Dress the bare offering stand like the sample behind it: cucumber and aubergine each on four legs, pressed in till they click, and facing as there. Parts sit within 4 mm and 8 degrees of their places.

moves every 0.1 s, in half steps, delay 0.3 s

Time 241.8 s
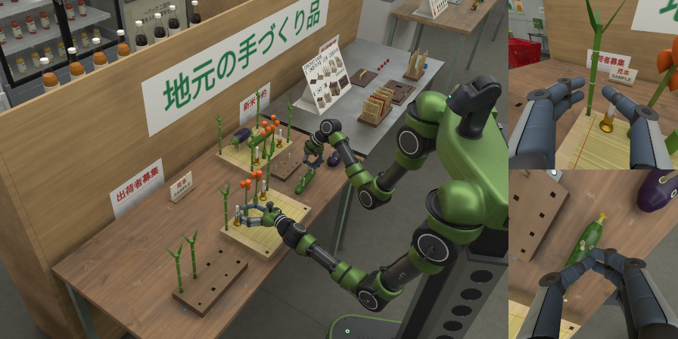C540 R576817647510599513599489511012t500485645i512515646m488514646e629796574 L496802552404506526526498596024t500521646i512480646m488480647e607796459

R484502489489566514500
R482502489489570514500
R484500489491560514500
R488498490494550512500
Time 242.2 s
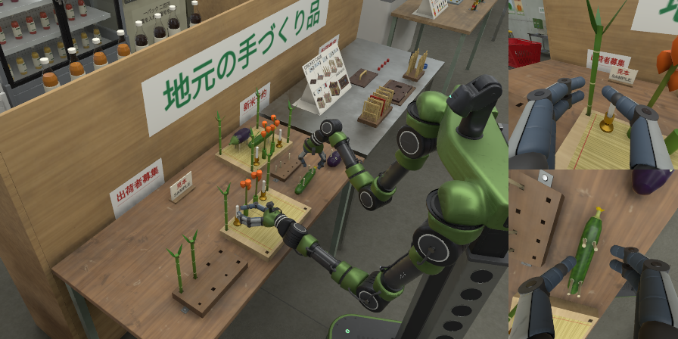C540 R575817646507599508599494487050t500465646i512533647m488533647e630796573 L496802551404506526526498596024t500521646i512480646m488480647e607796459

R494498492496530508500
R500500496498516504500
hold
hold
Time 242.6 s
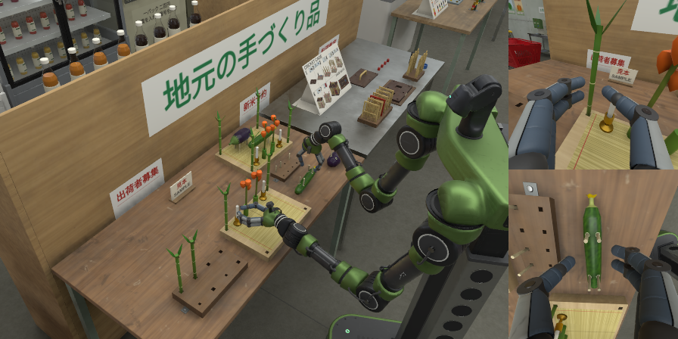C540 R572817644501600501589500455052t500465646i512534647m488534647e630797570 L496802552404506526526498596024t500521646i512480646m488480647e607796459

R502498498
hold
R502506498
R502526498
R502550498
R500570498500498500500
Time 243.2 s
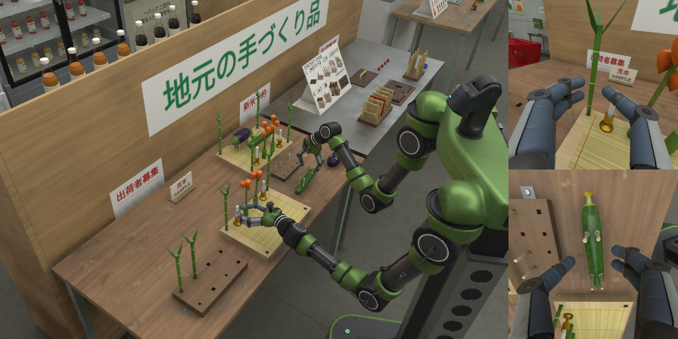C540 R571817644500600500587500451052t500465646i512534647m488534647e631797570 L496802552404506526526498596024t500521646i512480646m488480647e607796459

R500576498t500505500i500494500m500494500
R502570496
R502550498t500505500
R502528498t500505500i500494500m500494500
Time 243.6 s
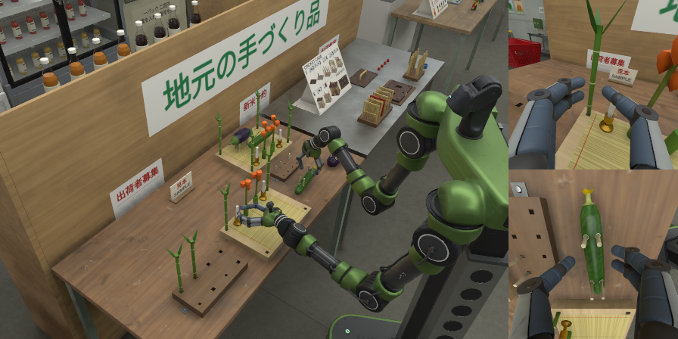C540 R571824644500600500587500451052t500465646i512534647m488534647e632797568 L496802552404506526526498596024t500521646i512480646m488480647e607796459

R502510498t500506500i500494500m500494500
Rt500506500i500494500m500494500
Rt500506500i500494500m500498500
Rt500504499i500497499m500497499
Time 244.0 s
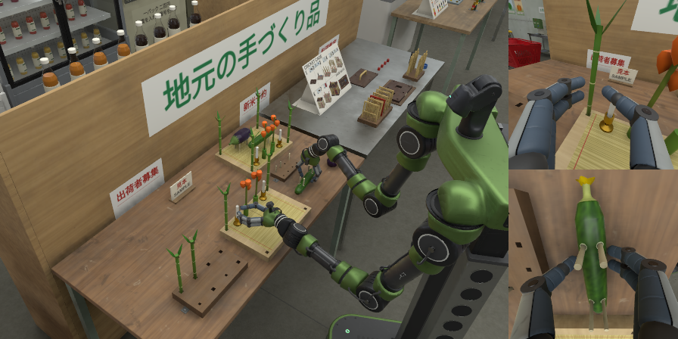C540 R571834644500600500588500452041t500470646i512528647m488528647e633798566 L496802552404506526526498596024t500521646i512480646m488480647e607796459

Rt500511496i500492497m500492497
Rt500517494i500487496m500487496
R502494498t500518493i500486495m500486495
R502486498t500517494i500485495m500485495
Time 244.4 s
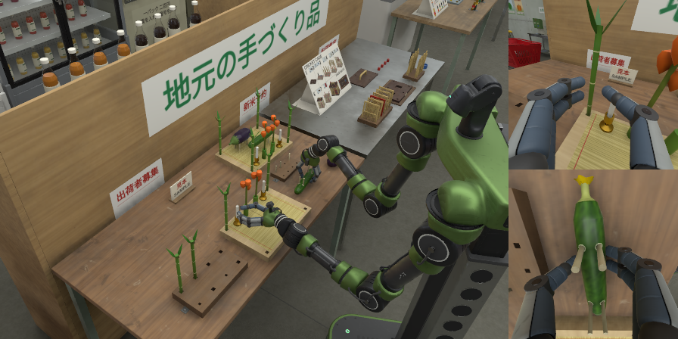C540 R571834644500600500588500452034t500473646i512525647m488525647e633798565 L496802552404506526526498596024t500521646i512480646m488480647e607796459

R500470498t500516495
R500446496
R491428480494496512500m500485496 L514494495500504504500t500507500i500493500m500493500
R476420453483492535500 L538488493498510508500t500516500i500484500m500484500
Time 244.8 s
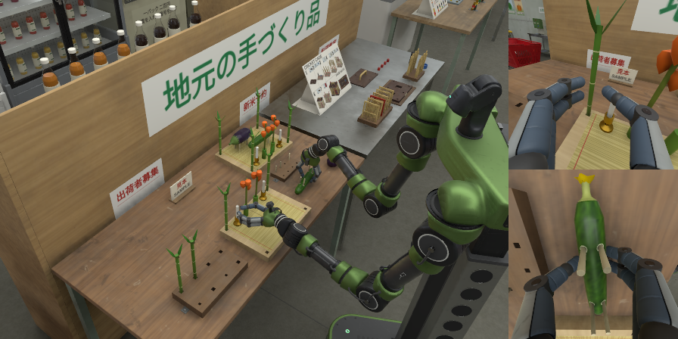C540 R571834644500600500588500452031t500476644i512524647m488524646e634798565 L496802552404506526526498596024t500521646i512480646m488480647e607796459

R461426421472488555500 L572484485496520512500
R452434398462484567500 L607484478491530518500
R452440384454480570500 L631490473485542525500
R456440378448476570500 L647502479481552531500
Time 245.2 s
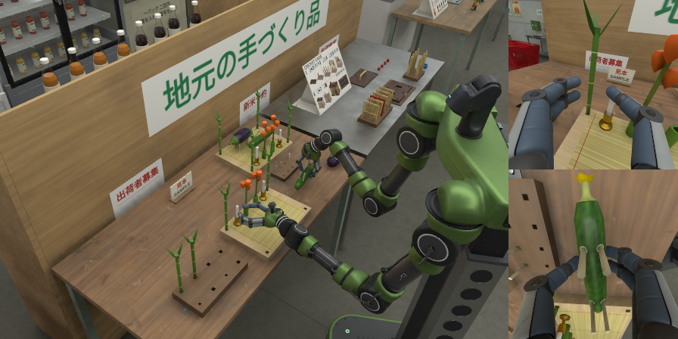C540 R569823640489599495588507454031t500476645i512524646m488524647e633798566 L499801551405504529529499596043t500531646i512471647m488471647e609796458

R462438377446476568500 L650510493483560535500
R470436379444476566500 L649516513487568534500
R480434383440476562500 L639510533493572534500
R488434390438476560500 L630496551503574534500
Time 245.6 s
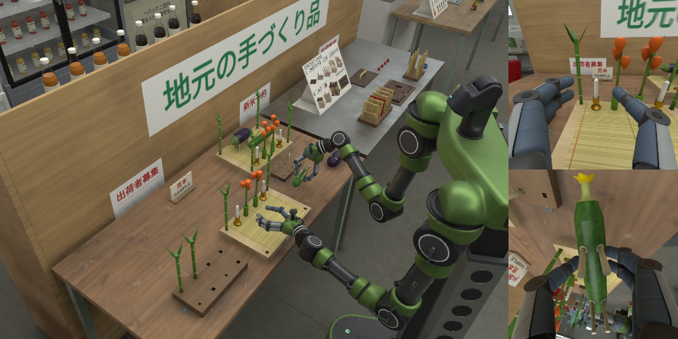C540 R559813620455583469586531459031t500476645i512524646m488524647e638799560 L521800548414495552551513585056t500537646i512464646m488464647e621800446

R498434400436478560500 L616478564513574532500
R507436412436480558500 L603456570525572529500
R513444425440484552500 L586444565529566525500
R514456443447490542500 L566440554529554521500
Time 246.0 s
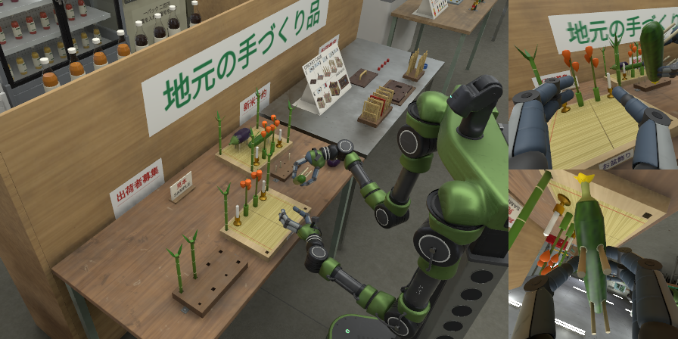C540 R555801601437548439577547457030t500476645i512524647m488524647e642800553 L545801554444483581576528559056t500537646i512464646m488464647e627800440

R513470462459494529500 L545448538523538515500
R509482478 L525466521514522507500
R506492490490498508500
hold
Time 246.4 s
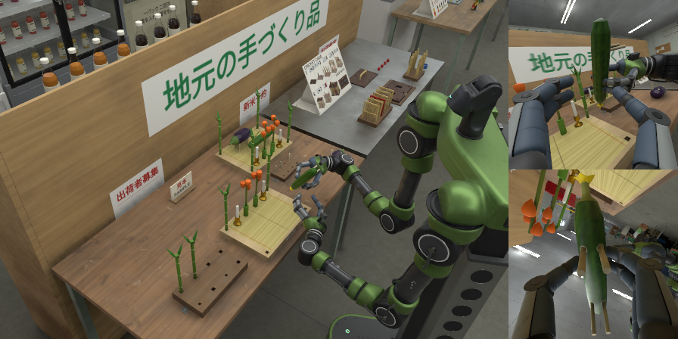C540 R556791588435506424566552447030t500476645i512524647m488524647e646800546 L560793565479464591589532534056t500537646i512464646m488464647e619800448

hold
R502496498500500500500
L500498500t500499500m500501500
L497492514500506502500i500501500
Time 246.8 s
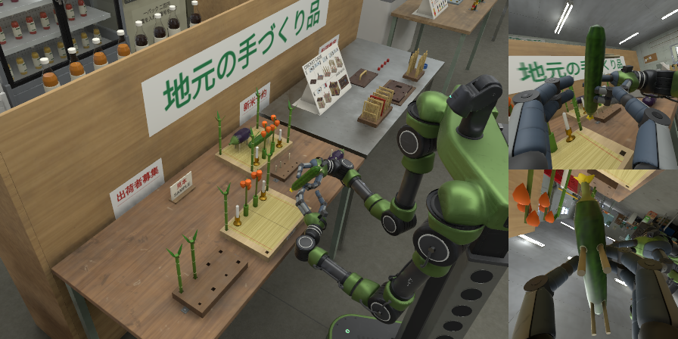C540 R557790587435497424564552444030t500476644i512524647m488524647e647800544 L562790567485460590590532529056t500537646i512464646m488464647e616799451

L491484532500512502500
L488478550500512502500
L490474558
L494476554
L498478544t500496500i500503500m500504500
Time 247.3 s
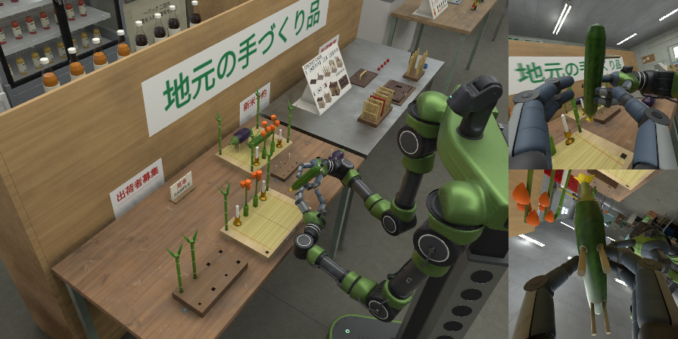C540 R557790587435497424564552444030t500476644i512524647m488524647e647800544 L561789569488460591591533527055t500537646i512464646m488464647e613798454

R502498496 L499484530t500495500i500505500m500505500
L499488518t500495500m500505500
Lt500494500i500505500m500505500
Lt500494500i500505500m500505500
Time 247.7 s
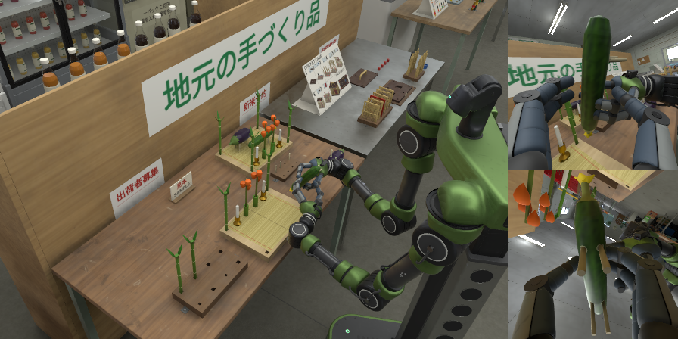C540 R557790587435497424564552444030t500476645i512524647m488524647e647800544 L560785579491460591591533524054t500536646i512465646m488465647e608796461

Lt500494500i500505500m500506500
Lt500494500i500505500m500506500
Lt500494500i500505500m500506500
L502498498t500500499i500505500m500501499
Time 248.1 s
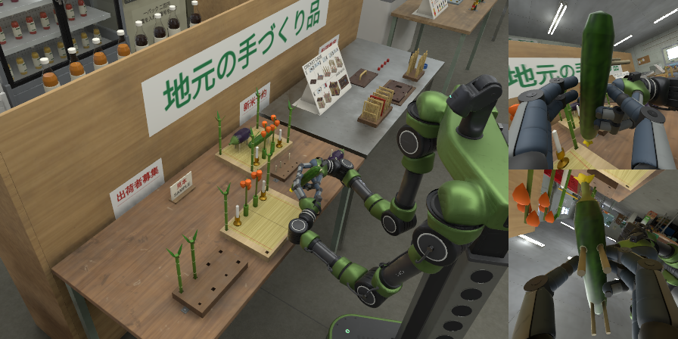C540 R557790587435497424564552444030t500476644i512524647m488524647e647800544 L559784581491460591591533524041t500529646i512471646m488471647e607795463

Lt500493498i500504499m500505499
Rt500515496m500485495 Lt500487495i500508497m500510497
Lt500480493i500512496m500514496
hold
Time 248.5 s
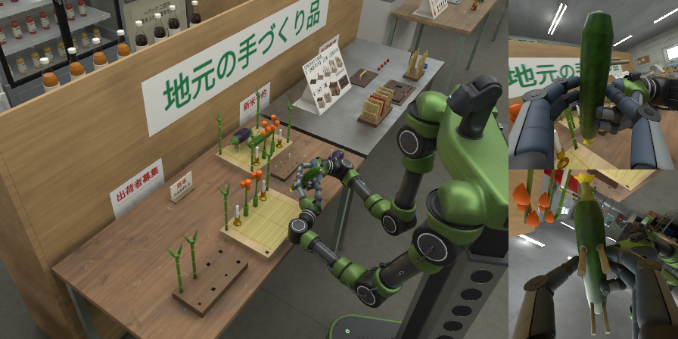C540 R557790587435497424564552444030t500476644i512524647m488524647e647800544 L559784581491460591591533524034t500526646i512475647m488475647e607795463

hold
Rt500508498i500492498m500491497 Lt500483494i500512497m500514496
R504498500t500501500i500499500m500499500
Rt500499500i500501500m500501500
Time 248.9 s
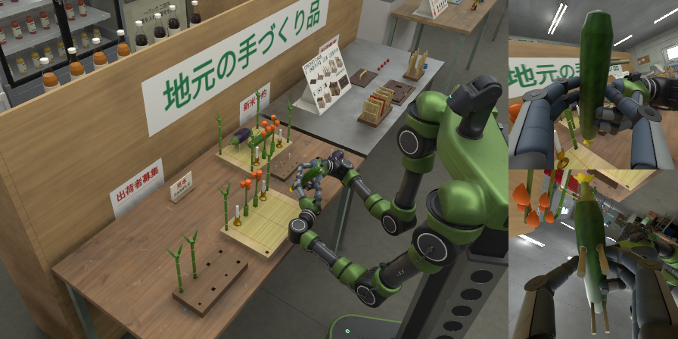C540 R557790587435497424564552444030t500476645i512524647m488524647e647800544 L559784582491460591591533524031t500524645i512475646m488476647e607795463

R506498504t500497500i500502500m500502500
R521498521t500497500i500503500m500503500
R540498543t500493500i500507500m500507500 L500496494
R554500560t500493500i500508499m500508499 L485494479498500500500
R554502564502500498500t500504500i500495499m500494499 L469494459492500502500
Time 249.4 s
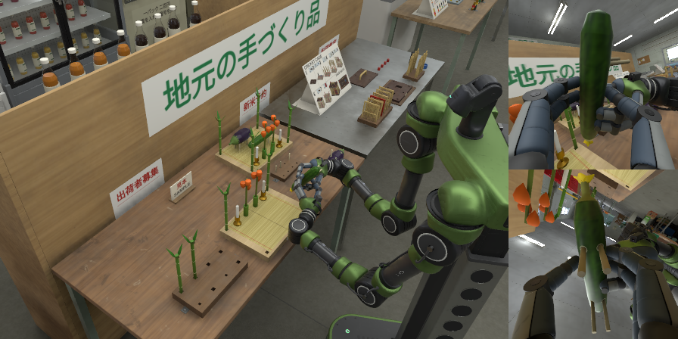C540 R557790587435497424564552444036t500473645i512526647m488527647e647800544 L559784582491460591591533524031t500523645i512475646m488476647e607795463

R534508559512500492500t500511500i500488499m500487499 L454490444472498511500
R508516552525498483500i500488500m500488500 L450486440453494520500
R484528559543498472500t500512500i500489500m500488500 L448490442435484524500
R475536575557498464500t500502500i500499500m500498500 L448498446429474525500
